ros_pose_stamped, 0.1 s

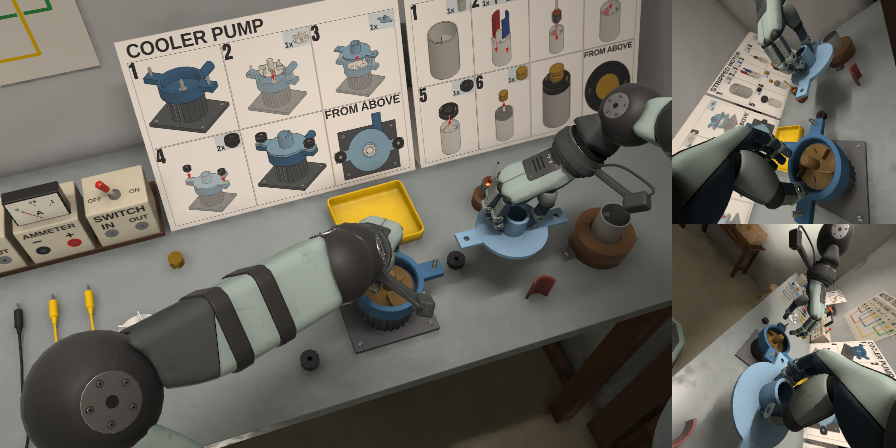R 514 -115 162, 0 0 -100, 10 100 0, 26, tips 13 18 104, 18 57 105, 3 58 106, -10 51 102. L 486 71 141, 1 0 -100, -86 52 -1, 34, tips 12 -16 104, 18 -63 106, 4 -63 106, -10 -63 102. Base. Camera 83 206 863, 55 -10 -83, -19 -98 0
right_pose: {position: {x: 0.5141, y: -0.1153, z: 0.1618}, orientation: {x: -0.049, y: -0.999, z: 0.002, w: 0.002}}
right_gripper: {position: 0.0264}
right_thumb: {thumb_x: 0.0134, thumb_y: 0.0183, thumb_z: 0.1045}
right_index: {index_x: 0.0176, index_y: 0.0569, index_z: 0.1051}
right_middle: {middle_x: 0.0030, middle_y: 0.0577, middle_z: 0.1060}
right_ring: {ring_x: -0.0102, ring_y: 0.0508, ring_z: 0.1023}
left_pose: {position: {x: 0.4857, y: 0.0707, z: 0.1405}, orientation: {x: -0.492, y: 0.871, z: -0.002, w: 0.003}}
left_gripper: {position: 0.0344}
left_thumb: {thumb_x: 0.0123, thumb_y: -0.0159, thumb_z: 0.1045}
left_index: {index_x: 0.0177, index_y: -0.0626, index_z: 0.1056}
left_middle: {middle_x: 0.0035, middle_y: -0.0631, middle_z: 0.1055}
left_ring: {ring_x: -0.0104, ring_y: -0.0633, ring_z: 0.1017}
base: {forward: 0.0000, left: 0.0000, turn_left: 0.000}

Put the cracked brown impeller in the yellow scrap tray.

right_pose: {position: {x: 0.5183, y: -0.1484, z: 0.1626}, orientation: {x: -0.049, y: -0.999, z: 0.005, w: 0.002}}
right_gripper: {position: 0.0116}
right_thumb: {thumb_x: 0.0143, thumb_y: 0.0383, thumb_z: 0.0990}
right_index: {index_x: 0.0171, index_y: 0.0466, index_z: 0.1024}
right_middle: {middle_x: 0.0040, middle_y: 0.0489, middle_z: 0.1032}
right_ring: {ring_x: -0.0102, ring_y: 0.0515, ring_z: 0.1023}
left_pose: {position: {x: 0.4933, y: 0.0517, z: 0.1397}, orientation: {x: -0.492, y: 0.871, z: -0.004, w: 0.003}}
left_gripper: {position: 0.0343}
left_thumb: {thumb_x: 0.0129, thumb_y: -0.0158, thumb_z: 0.1044}
left_middle: {middle_x: 0.0036, middle_y: -0.0630, middle_z: 0.1055}
left_ring: {ring_x: -0.0104, ring_y: -0.0634, ring_z: 0.1017}
